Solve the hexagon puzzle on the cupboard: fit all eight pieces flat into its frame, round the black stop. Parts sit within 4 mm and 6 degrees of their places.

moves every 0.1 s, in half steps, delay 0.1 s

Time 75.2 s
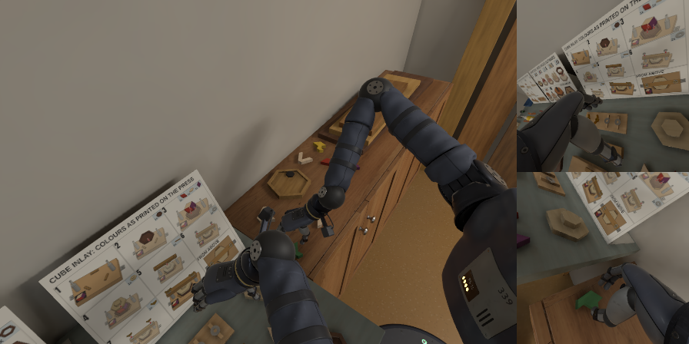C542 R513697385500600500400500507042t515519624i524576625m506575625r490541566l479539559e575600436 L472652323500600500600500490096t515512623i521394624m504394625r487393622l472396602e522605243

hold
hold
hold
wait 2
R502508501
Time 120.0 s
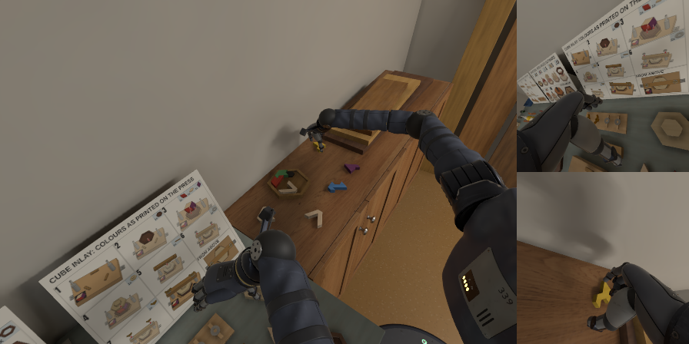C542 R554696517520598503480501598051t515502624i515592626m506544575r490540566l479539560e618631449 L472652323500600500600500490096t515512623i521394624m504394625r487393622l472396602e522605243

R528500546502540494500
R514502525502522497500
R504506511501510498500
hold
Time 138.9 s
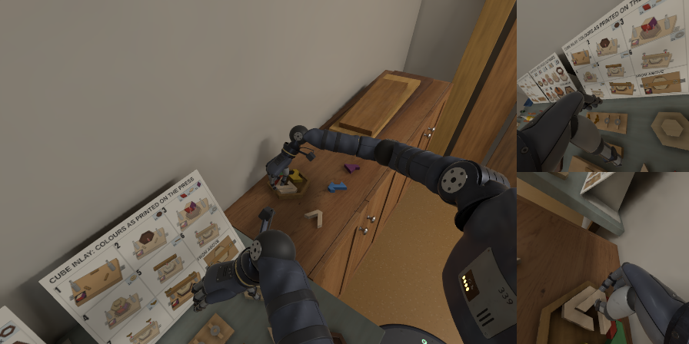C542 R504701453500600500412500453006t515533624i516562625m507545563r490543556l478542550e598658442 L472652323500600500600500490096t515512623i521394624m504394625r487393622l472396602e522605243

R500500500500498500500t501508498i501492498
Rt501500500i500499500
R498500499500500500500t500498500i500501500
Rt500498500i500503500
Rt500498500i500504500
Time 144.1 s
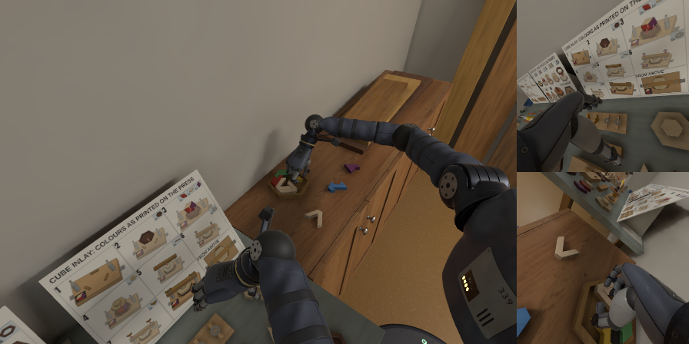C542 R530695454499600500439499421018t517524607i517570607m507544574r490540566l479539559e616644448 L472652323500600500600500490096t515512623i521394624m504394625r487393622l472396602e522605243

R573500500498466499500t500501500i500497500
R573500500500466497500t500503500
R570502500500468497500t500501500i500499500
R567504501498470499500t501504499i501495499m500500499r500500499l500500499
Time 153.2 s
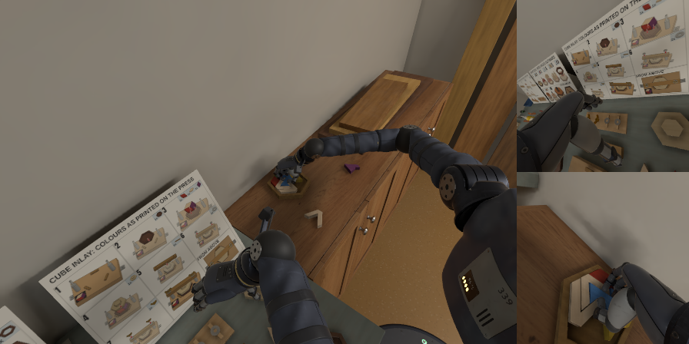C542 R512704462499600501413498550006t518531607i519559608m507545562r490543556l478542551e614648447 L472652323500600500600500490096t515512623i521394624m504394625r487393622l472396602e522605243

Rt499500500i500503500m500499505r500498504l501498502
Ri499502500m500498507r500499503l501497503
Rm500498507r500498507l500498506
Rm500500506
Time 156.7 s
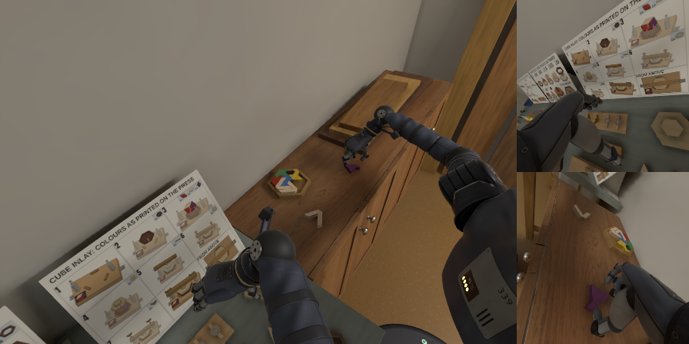C542 R585700481500600500405500470035t515512611i515581612m507544574r490540566l479539559e654662429 L472652323500600500600500490096t515512623i521394624m504394625r487393622l472396602e522605243

hold
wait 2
R500510500
R500520500
R500530500
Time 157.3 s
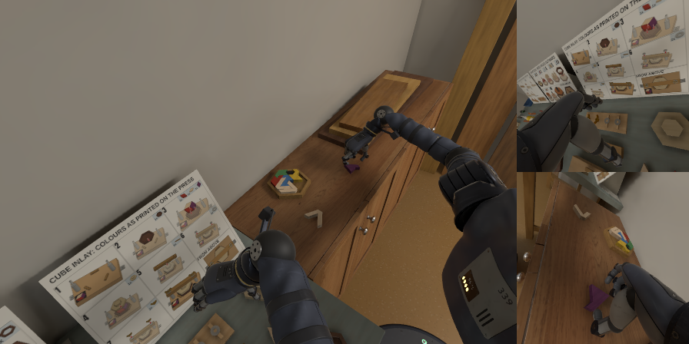C542 R585702481500600500405500470035t515512611i515581612m507544574r490540566l479539559e653662429 L472652323500600500600500490096t515512623i521394624m504394625r487393622l472396602e522605243

R500536500
R500532500
R500522500
R500510500
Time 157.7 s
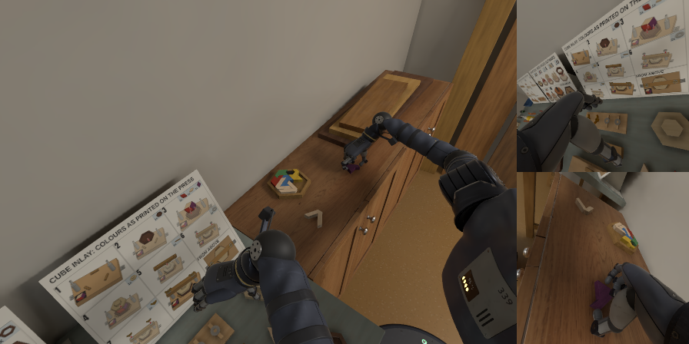C542 R585709481500600500405500470035t515512611i515581612m507544574r490540566l479539559e653664428 L472652323500600500600500490096t515512623i521394624m504394625r487393622l472396602e522605243

hold
hold
Rt501505495i501495495
hold
hold
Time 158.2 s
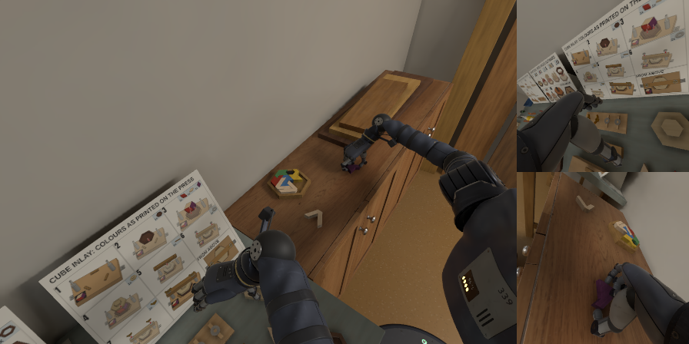C542 R585709481500600500405500470031t516515609i516578609m507544574r490540566l479539559e653664428 L472652323500600500600500490096t515512623i521394624m504394625r487393622l472396602e522605243

Rt499499500i499501500
Rt499502501i500497500m500500499r500501499
Rt500506500i501493499m500500497r500500497l501500497
Rt501509499i501491498
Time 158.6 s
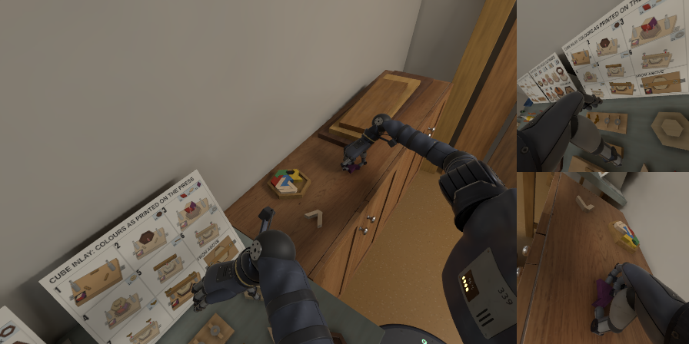C542 R585709481500600500405500470029t516516608i516577608m507544573r490540565l479539559e653664428 L472652323500600500600500490096t515512623i521394624m504394625r487393622l472396602e522605243

Rm500500497r500500497
Rt501510497i501490497m500500497r500500497l501500498
Rm500500497r500500497l500500498
Rm500500497r500500497l500500498
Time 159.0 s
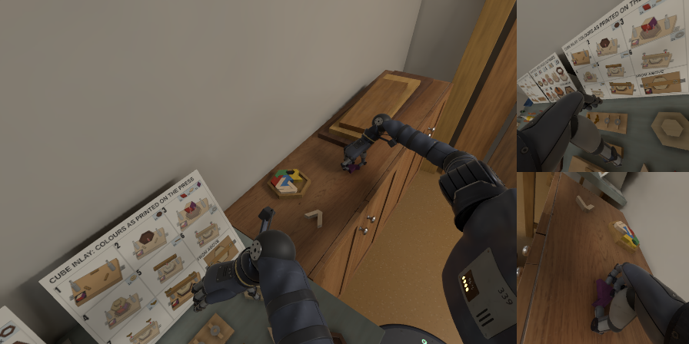C542 R585709481500600500405500470027t516518607i516576608m507544569r490540561l479539555e653664428 L472652323500600500600500490096t515512623i521394624m504394625r487393622l472396602e522605243

Rm500500497r500500497l500500498
hold
R501494498m500500497r500501498l500501498
R501486498
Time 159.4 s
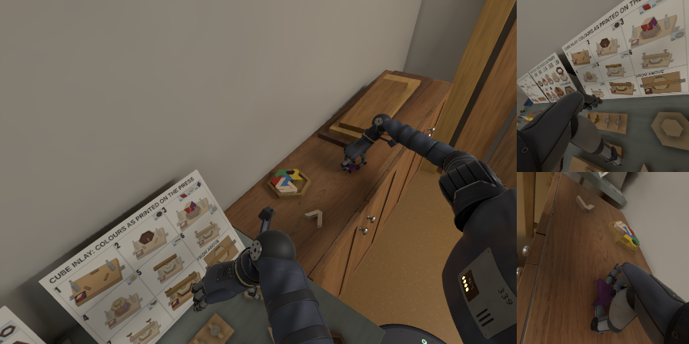C542 R585709481500600500405500470027t516518607i516576608m507544566r491540558l479539553e653664428 L472652323500600500600500490096t515512623i521394624m504394625r487393622l472396602e522605243

R500474500
R498458499m500501498r499501499l500501499
R492454497500504500500
R486462492500512500500
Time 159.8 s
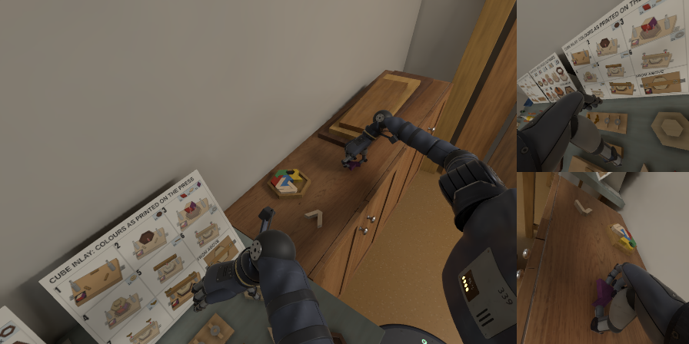C542 R585703481500600500405500470027t516518607i516576608m507544563r490541557l478541552e653663429 L472652323500600500600500490096t515512623i521394624m504394625r487393622l472396602e522605243

R474474488500522500500r500501499l500501499
R459488481500536500500e514504488
R445496473500548500500
R434500468500560500500
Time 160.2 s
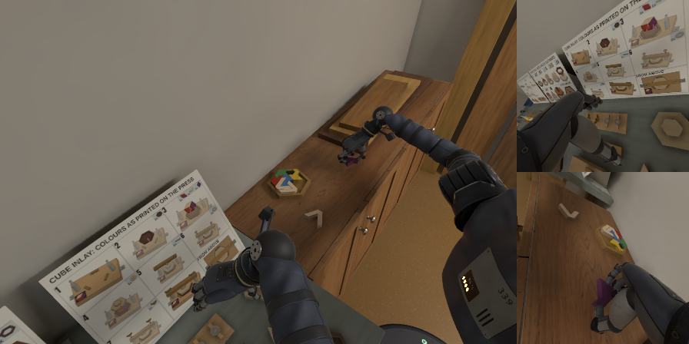C542 R577698477500600500400500496028t516518607i516576608m507545563r490542556l478542551e656663427 L472652323500600500600500490096t515512623i521394624m504394625r487393622l472396602e522605243

R425500463500566500500
R421500463500568500500
R421498463500570500500
R421498463499570502500
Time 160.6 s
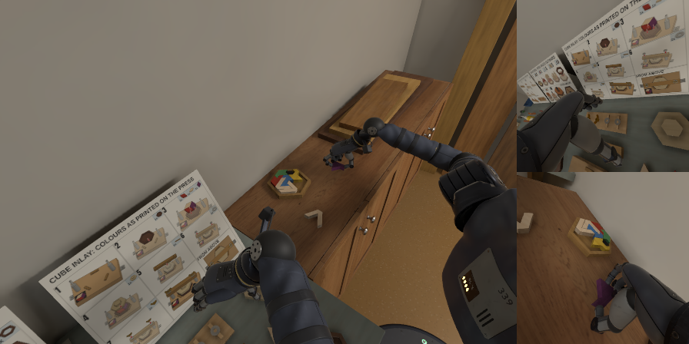C542 R562698470501600500408501538028t516518607i516576608m507545563r490542556l478542551e653665428 L472652323500600500600500490096t515512623i521394624m504394625r487393622l472396602e522605243

R419498464500570503500
R419500464502570501500
R424498465500568500500
R430498467500564500500e398480546
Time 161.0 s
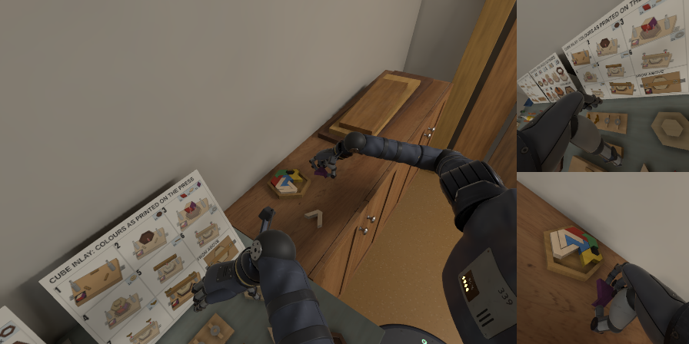C542 R543698461501600499443501582028t516518607i516576608m507545563r490542556l478542551e637663437 L472652323500600500600500490096t515512623i521394624m504394625r487393622l472396602e522605243

R435498471500558500500
R441500473500552500500
R448500476500548500500e403494512
R456504479500542500500e414510498
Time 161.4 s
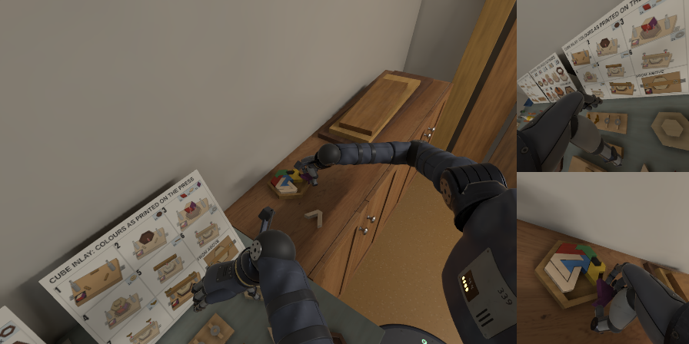C542 R531698456501600500476500597028t516518607i516576608m507545563r490542556l478542551e615660442 L472652323500600500600500490096t515512623i521394624m504394625r487393622l472396602e522605243

R462508484499532502500e430522487
R474510488499520502500
R486508492500510500500
R496506495500504500500
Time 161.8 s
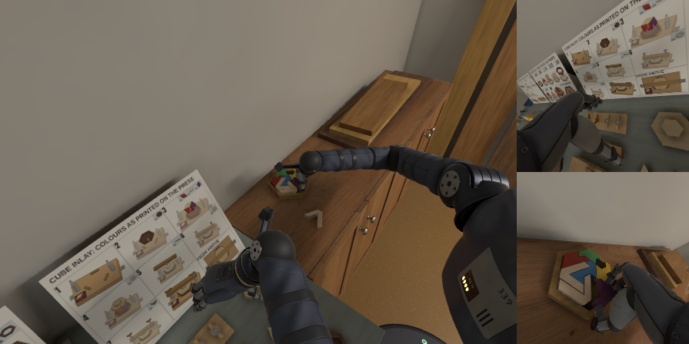C542 R525700453500600500498500600028t516518607i516576608m507545563r490542556l478542551e604664440 L472652323500600500600500490096t515512623i521394624m504394625r487393622l472396602e522605243

R500502497
hold
hold
hold
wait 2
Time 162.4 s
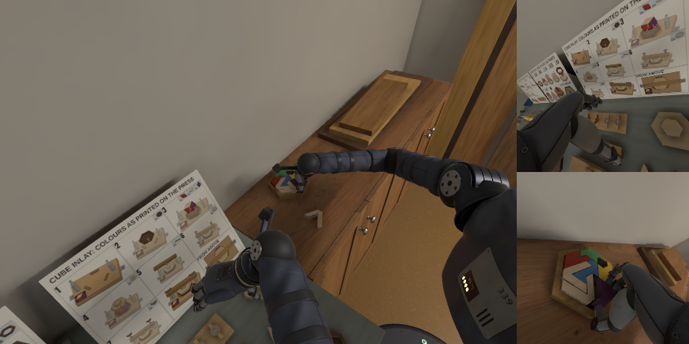C542 R524700452500600500498500600028t516518607i516576608m507545563r490542556l478542551e604665440 L472652323500600500600500490096t515512623i521394624m504394625r487393622l472396602e522605243

R500500500
R500502500
R500504500
R499506502500498500500
R499508502
R500510500
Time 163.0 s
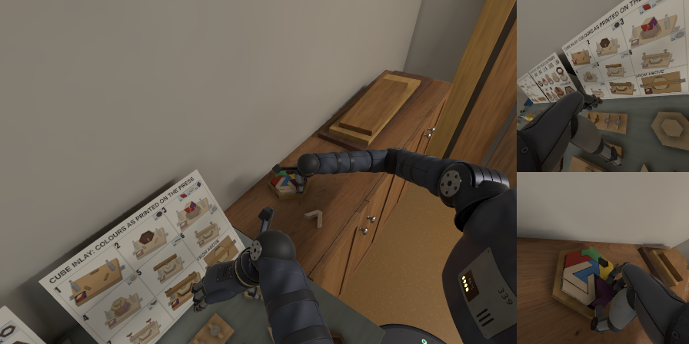C542 R524702453500600500497500600028t516518607i516576608m507545563r490542556l478542551e604665439 L472652323500600500600500490096t515512623i521394624m504394625r487393622l472396602e522605243

R500510500
R500508500
R498506499
R498508499
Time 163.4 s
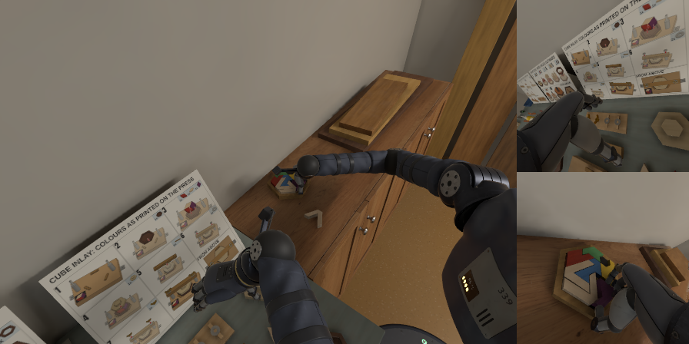C542 R524704452500600500497500600028t516518607i516576608m507545563r490542556l478542551e604666439 L472652323500600500600500490096t515512623i521394624m504394625r487393622l472396602e522605243

R498508499
R501510498
R500508497
R500504497
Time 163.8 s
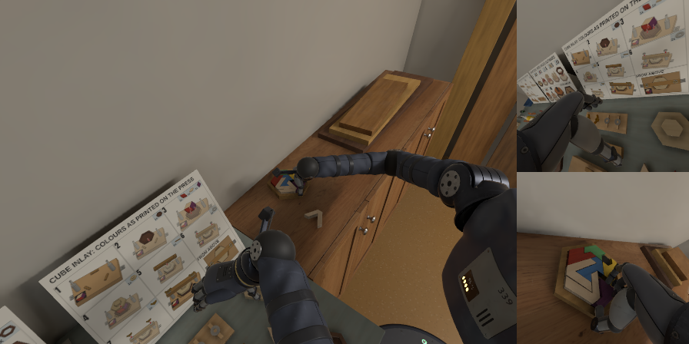C542 R524705452500600500497500600028t516518607i516576608m507545563r490542556l478542551e604667439 L472652323500600500600500490096t515512623i521394624m504394625r487393622l472396602e522605243

R500504497
hold
R501502498500500500500
hold
Rt500507499i501492498r500501500
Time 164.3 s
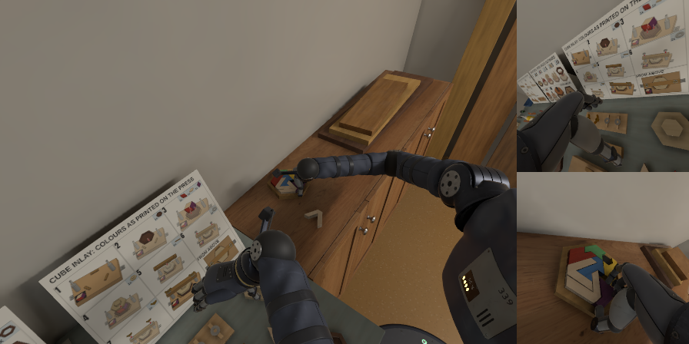C542 R524705452500600500498500600028t517518607i516576608m507545563r490542556l478542551e604667438 L472652323500600500600500490096t515512623i521394624m504394625r487393622l472396602e522605243

Rt500502500i501497500
Rt500499500i500501500r500499500
Rt499498500i499502500r500499500
Rt499497502i499503502
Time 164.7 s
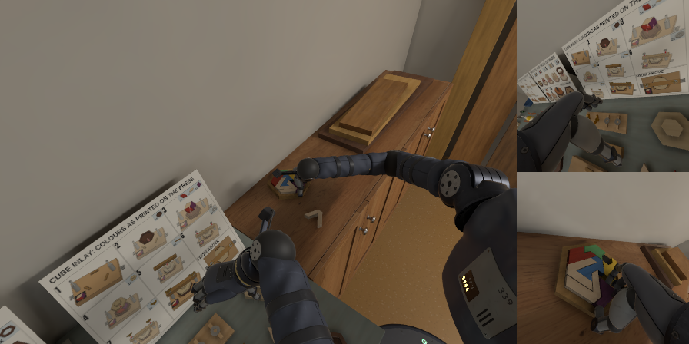C542 R524706452500600500498500600029t517517607i516578608m507545563r490542556l478542551e604667438 L472652323500600500600500490096t515512623i521394624m504394625r487393622l472396602e522605243

Rt499497503i499503503
hold
Rt500499501
hold
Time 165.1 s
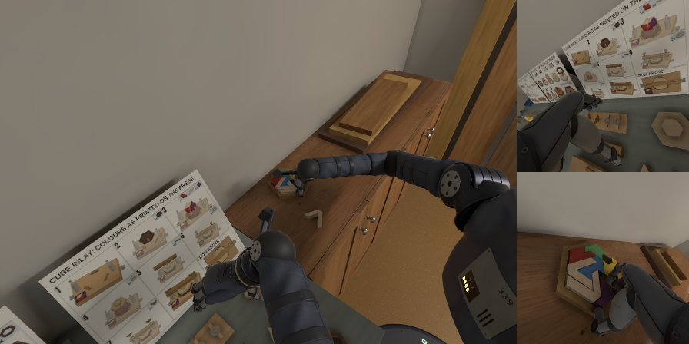C542 R524705452500600500497500600033t515515610i515580610m507545563r490542556l478542551e604667438 L472652322500600500600500490096t515512623i521394624m504394625r487393622l472396602e522605243

Rt500498500i499502501
hold
hold
hold
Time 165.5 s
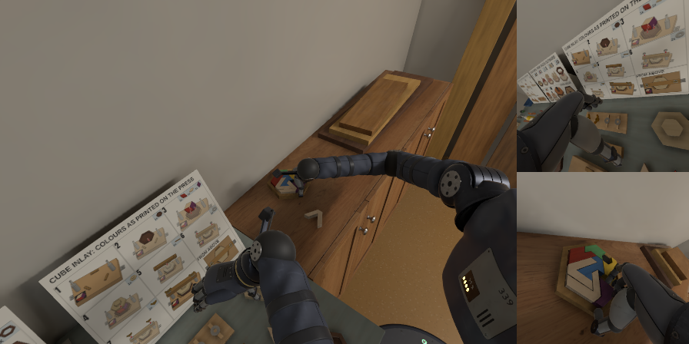C542 R524705452500600500497500600034t515513609i515580611m507545563r490542556l478542551e604667438 L472652322500600500600500490096t515512623i521394624m504394625r487393622l472396602e522605243

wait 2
R500496503
R500486503
R499472502i500502500
R501466496500498500500t501504497i501496496m500499512r500499510l501497509
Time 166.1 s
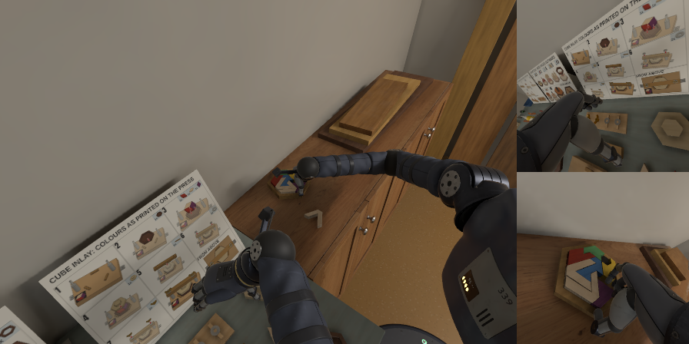C542 R524701452500600500497500600035t516513610i515582611m507545563r490542556l478542551e604666439 L472652323500600500600500490096t515512623i521394624m504394625r487393622l472396602e522605243

R506474489500490500500t501512497i502487497
R507486480500478500500t501512497i502487497r500499508
R513494470500466500500t501510499i501490499
R519498459500454500500t501501499i501495499e552458521
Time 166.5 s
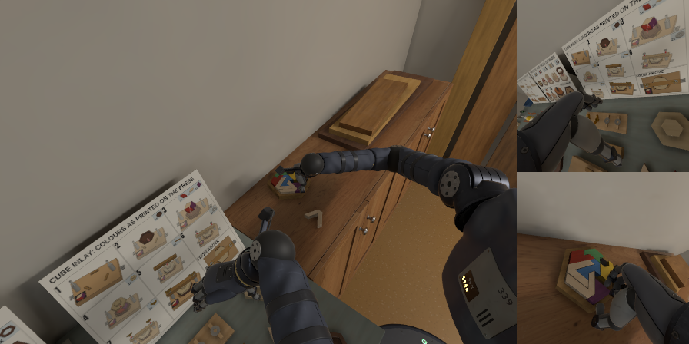C542 R525699448500600500482500598017t517525606i517569608m507544574r490540566l479539559e608662441 L472652323500600500600500490096t515512623i521394624m504394625r487393622l472396602e522605243

R524500448502444501500t500498500
R526500439500436500500i500499500
R528500433500432500500t500502500e566472505
R527498435500432500500t500501500e566504489
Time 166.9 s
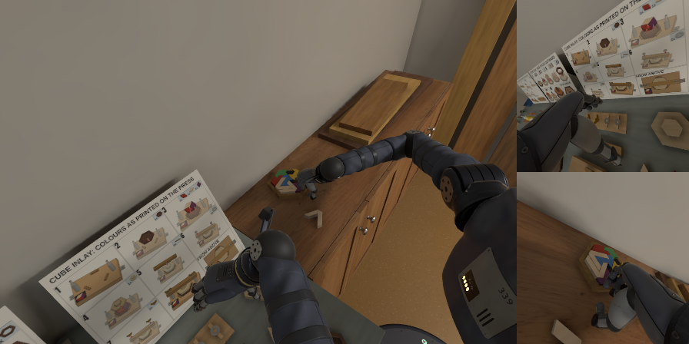C542 R531699435500600501440499580017t517524606i517567608m507544574r490540566l479539560e622652445 L472652323500600500600500490096t515512623i521394624m504394625r487393622l472396602e522605243

R527500438500432500500t500503499i500497499m500500499r500500499l500500499
R527500441500434500500t500502500i500499500m499500500r499500500l500501500
R527502445499440502500t500503499i500498499m500500499
R523502450499446502500t501501501i500501501m500500501r500500501l500500501
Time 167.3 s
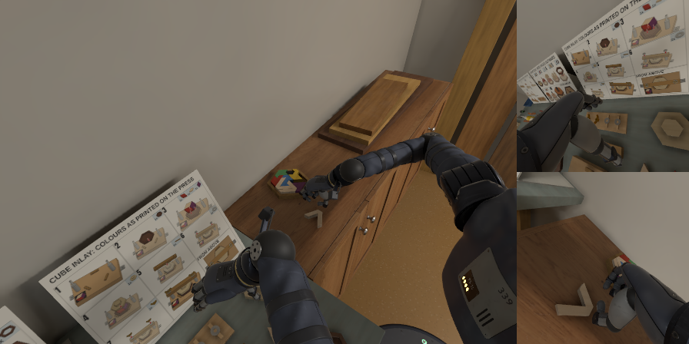C542 R536699422499600501410498543013t517527606i518565607m506544574r490540566l479539559e635655441 L472652323500600500600500490096t515512623i521394624m504394625r487393622l472396602e522605243

R517504460500456500500
R512506471500468500500t500500501
R506508485500482500500
R503508492
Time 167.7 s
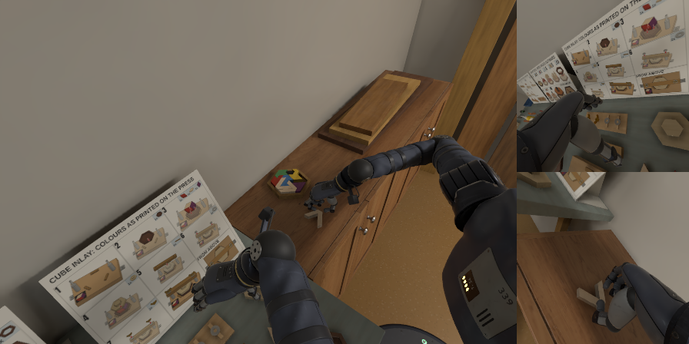C542 R539700416498600501402498519012t517528607i518566608m506544575r490540566l478539560e640655439 L472652323500600500600500490096t515512623i521394624m504394625r487393622l472396602e522605243

R502504497498498499500
hold
R500500500
hold
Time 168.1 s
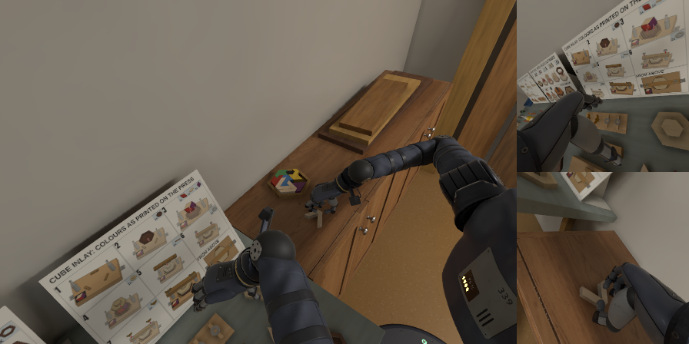C542 R539700415499600500402499518012t517528607i518566608m506544575r490540566l478539560e640655439 L472652323500600500600500490096t515512623i521394624m504394625r487393622l472396602e522605243

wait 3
R500500500
hold
hold
R500510500e502496501
R500522500e502498501
R500532500
R500534500
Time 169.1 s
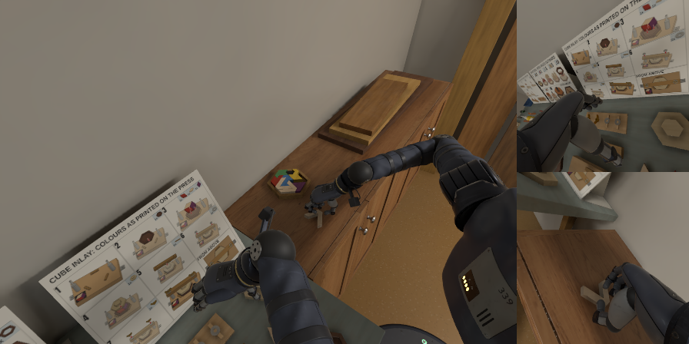C542 R539705415499600500402499518012t517528607i518566608m506544575r490540566l478539560e640655439 L472652323500600500600500490096t515512623i521394624m504394625r487393622l472396602e522605243

R500528497
R501522498
R500512500
hold
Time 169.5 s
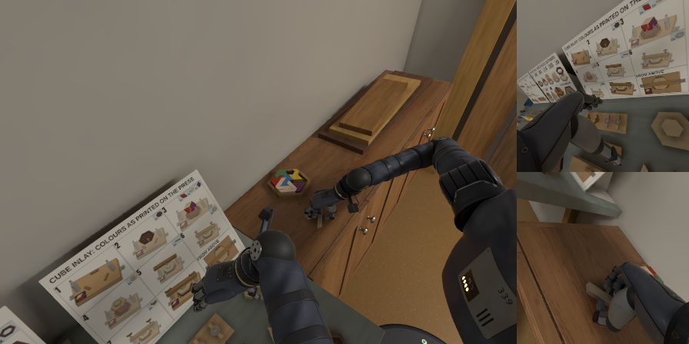C542 R539709415499600500402499518012t517528607i518566608m506544575r490540566l478539560e640657439 L472652323500600500600500490096t515512623i521394624m504394625r487393622l472396602e522605243

hold
Rt500505500i500495500
hold
Ri500494500
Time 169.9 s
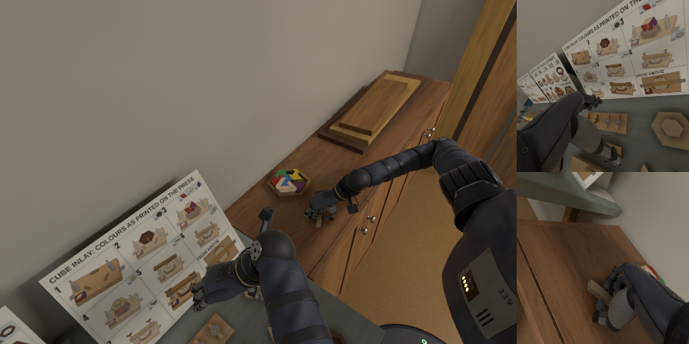C542 R539709415499600500402499518009t517530607i518564608m506544575r490540566l478539560e640657439 L472652323500600500600500490096t515512623i521394624m504394625r487393622l472396602e522605243

Ri501494500
Rt500501499i501494499
Rt500499498i500498498m500500499r500500499l500500499
Rt501503497i501496497m500500497r500500497l501500498
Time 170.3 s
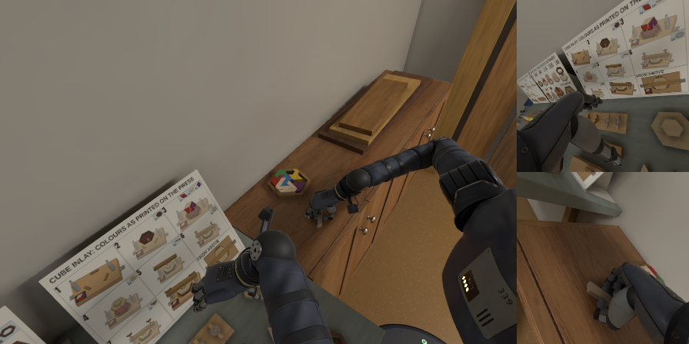C542 R539709415499600500402499518005t517531607i518559609m506544575r490540566l478539560e640657439 L472652323500600500600500490096t515512623i521394624m504394625r487393622l472396602e522605243

Rt501507496i501494496l501500497
Rm500500497r500500497
Rt500508497i501491496m500500497r500500497l501500497
Ri502491496m500500497r500500497
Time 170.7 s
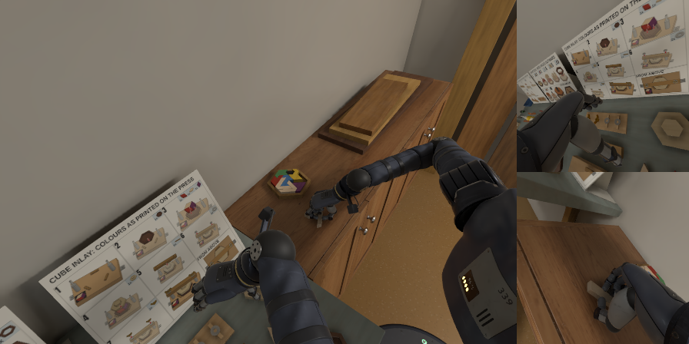C542 R539709415499600500402499518004t518533606i518559608m507544571r490540562l479539557e640657439 L472652323500600500600500490096t515512623i521394624m504394625r487393622l472396602e522605243

Rm500500497r500500497l501500498
Rm500500497r500500497l500500498
R500498500
R500490500t501508496m500500497r500501497l500500498
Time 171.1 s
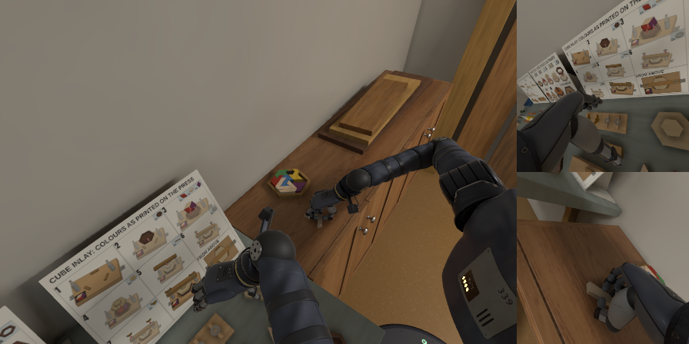C542 R539709415499600500402499518004t518533606i519559608m507544567r490540559l479539554e640657439 L472652323500600500600500490096t515512623i521394624m504394625r487393622l472396602e522605243

R500480500
R500466500i501491495m500500497l500501498
R502456501
R498456509500508500500m500501498r499501499l500501499
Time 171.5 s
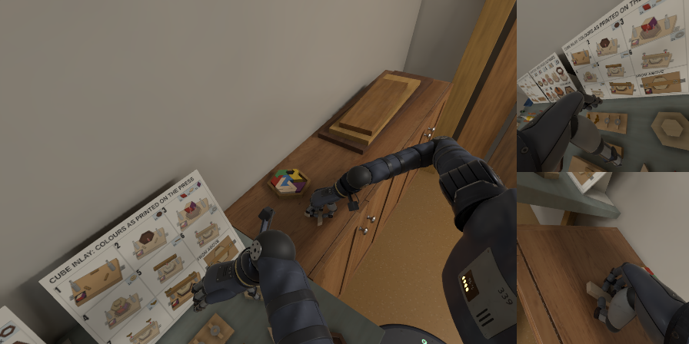C542 R539704415499600500402498518004t518533606i519559608m507544564r491541557l479540552e640655439 L472652323500600500600500490096t515512623i521394624m504394625r487393622l472396602e522605243

R494464518500516500500
R489478534500528500500e484494508
R485492549500540500500r500502499l500501499
R479498564500554500500
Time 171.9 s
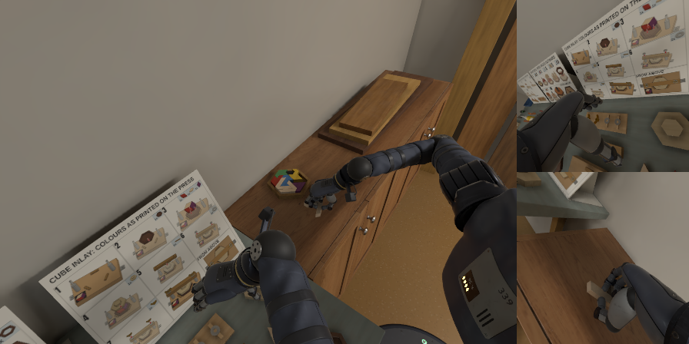C542 R538698421499600500406499533004t518533607i518559608m507545563r490541556l478540551e637655441 L472652323500600500600500490096t515512623i521394624m504394625r487393622l472396602e522605243

R477500573500562500500
R475500579501566498500
R475500579501568498500e438464526
R475498576502566501500
